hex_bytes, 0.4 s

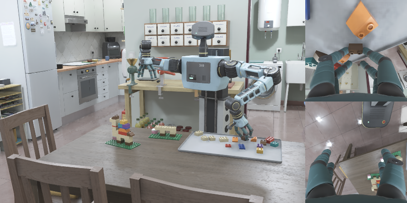R -48 275 2185, 0 100 0, 74 0 -67, 112, tips 19 -66 131, 19 66 131, -19 66 131, -19 -66 131. L 531 576 1711, 43 88 20, -42 0 91, 27, tips 19 21 132, 19 -23 133, -19 -18 131, -19 18 131. Camera 609, 0 21 98, 100 2 0

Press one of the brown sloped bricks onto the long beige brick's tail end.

800800800800800800000800800800800800800800800800800800800800800800800800800E928006A2723800A096838009C66AD8006346AD
